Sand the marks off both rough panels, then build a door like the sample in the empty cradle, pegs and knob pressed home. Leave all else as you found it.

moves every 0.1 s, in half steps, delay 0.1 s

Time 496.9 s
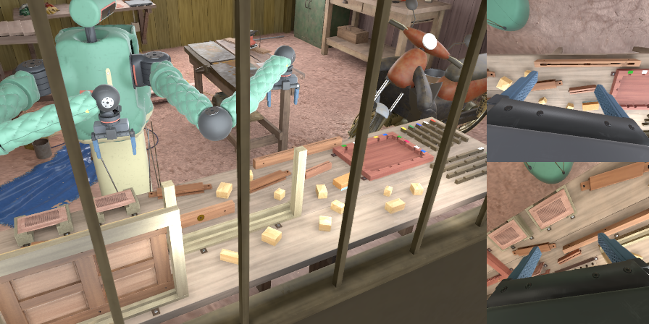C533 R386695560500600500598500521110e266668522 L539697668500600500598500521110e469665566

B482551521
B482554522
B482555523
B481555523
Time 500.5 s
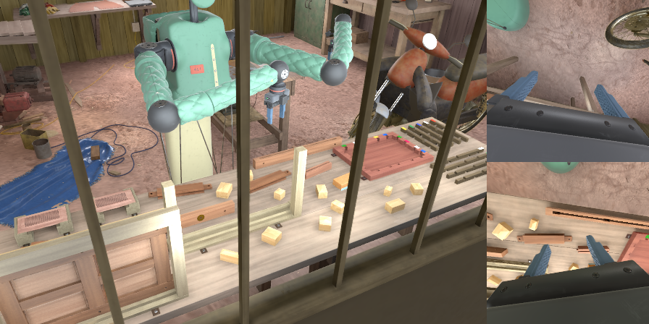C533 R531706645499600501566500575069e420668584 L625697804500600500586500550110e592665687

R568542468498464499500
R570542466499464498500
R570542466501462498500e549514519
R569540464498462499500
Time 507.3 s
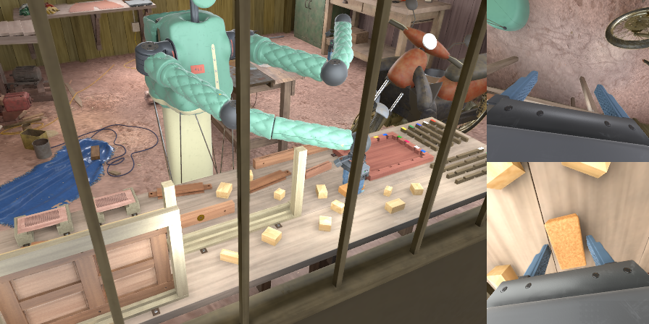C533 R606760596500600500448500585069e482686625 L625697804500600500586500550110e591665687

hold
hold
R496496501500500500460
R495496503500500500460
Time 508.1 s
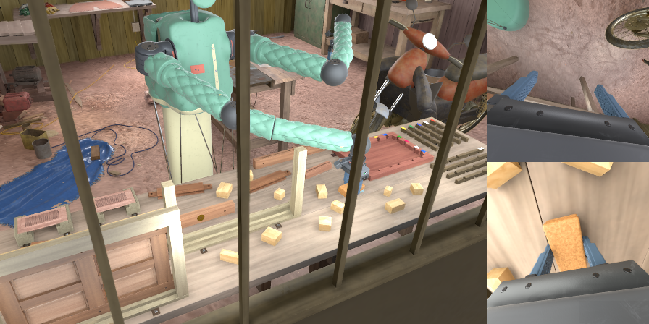C533 R606762596500600500448500585054e483687626 L625697804500600500586500550110e591665687

R496496501498500499490
R496496501500500500500
hold
hold
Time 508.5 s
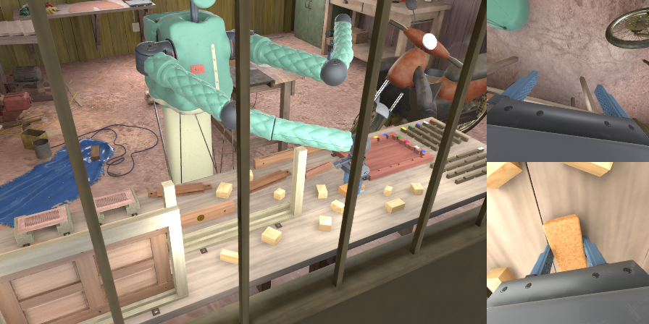C533 R606762596500600500448500585054e483687626 L625697804500600500586500550110e591665687

hold
R495486503e525494528
R495472503e527484522
R494452500
R487438500
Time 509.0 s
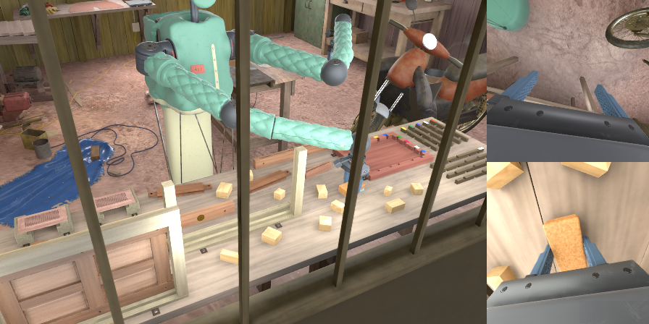C533 R606760596500600500448500585054e483685624 L625697804500600500586500550110e591665687

R467440499
R443452494
R417468490
R399478489502502501500e417502434
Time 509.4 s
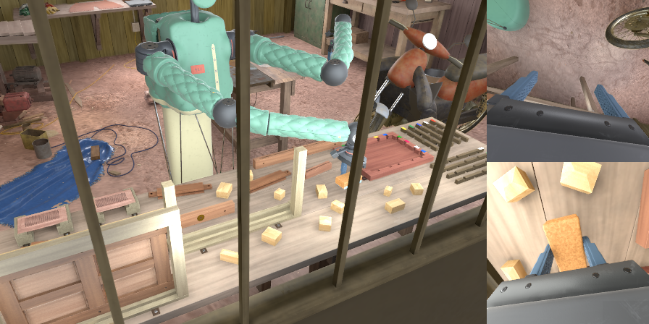C533 R600749595500600499448501585054e473680614 L625697804500600500586500550110e591665687

R389484488502502501500e408504436
R385486487e405506441
R389488488e410508451
R389488488502502501500e407508456
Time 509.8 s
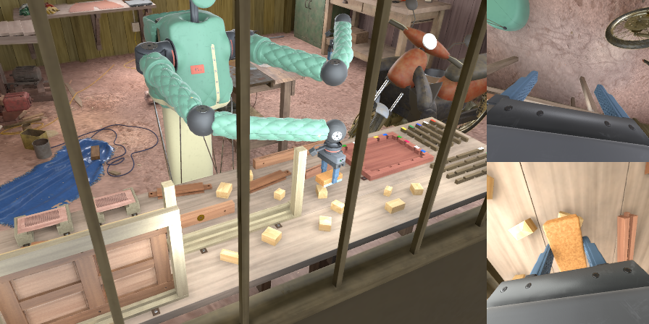C533 R577745593501600499448501586054e450679597 L625696804500600500586500551110e592665687

R389490488e409506461
R389492488
R389492488
R389490488
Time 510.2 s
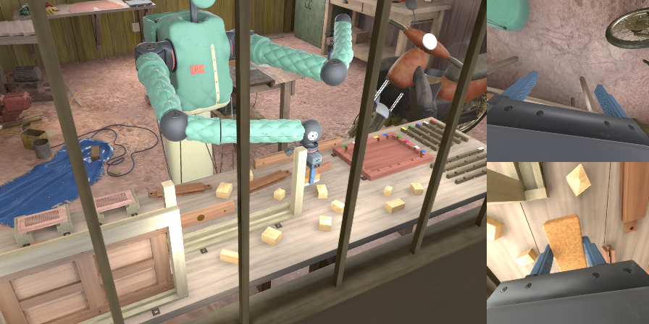C533 R554743590501600500449501586054e426679587 L625697804500600500586500550110e592665688

R387492488500502500500e406500479
R387494488e405498482
R387494486e406500487
R389496488501502502500e409504492
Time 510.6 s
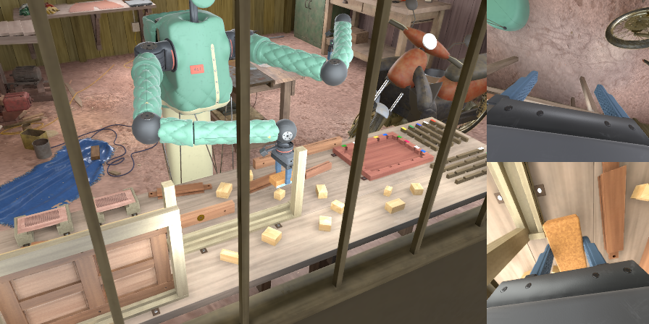C533 R530742587501600499450501587054e403678581 L625697804500600500586500550110e592665688

R387494488e406500495
R389494488e406500500
R387494486e401502504
R387496486e402500509
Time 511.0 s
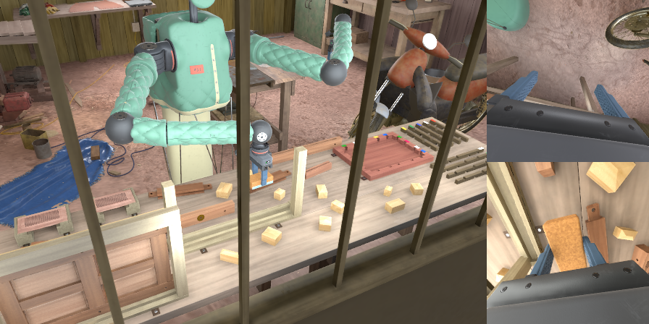C533 R506741584500600500451501587054e380677580 L625697804500600500586500550110e592665688

R389496488500502500500e407498512
R391496489e406496516
R389496488e406496520
R389496486e405492524
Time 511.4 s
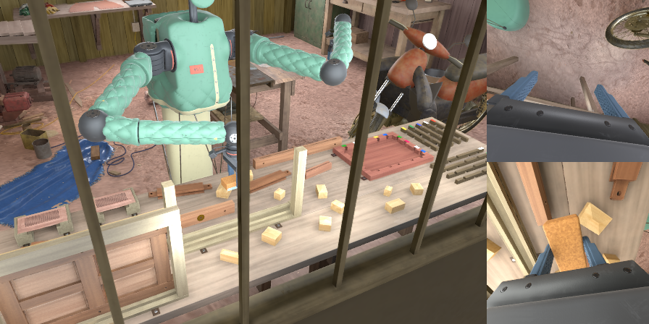C533 R482741581501600499452501587054e356675583 L625697804500600500586500550110e592665688

R389496486502502501500
R391496487
R391498489
R391498489
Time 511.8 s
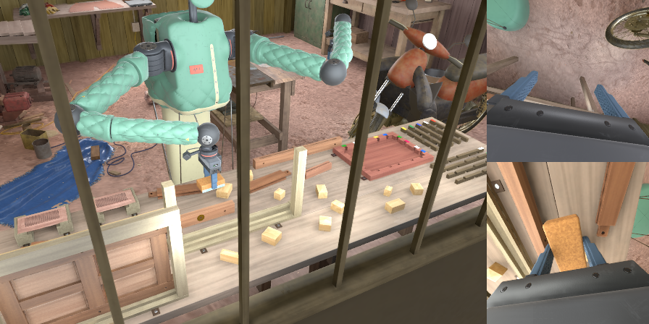C533 R459740578501600500452500588054e333673590 L625696804500600500586500550110e592665688

R391498487e414488544
R393498487500502500500e420482545
R391496489
R391496489
